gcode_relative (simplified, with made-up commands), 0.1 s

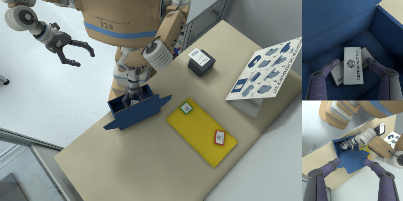R 377 -60 1228, -7 48 -87, -40 79 47, 60, tips 0 -39 146, 0 38 147. L 415 108 834, 57 5 -82, 10 -100 0, 65, tips 0 41 146, 0 -40 147. Base. Camera 755 271 1860, -36 -7 -93, -16 99 -1

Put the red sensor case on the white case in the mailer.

T1 G91 G1 X0.0 Y0.0 Z0.0 A0.0 B0.0 C0.0 S59.9
T2 G91 G1 X-2.2 Y3.2 Z23.1 A-0.1 B0.2 C1.2 S65.0
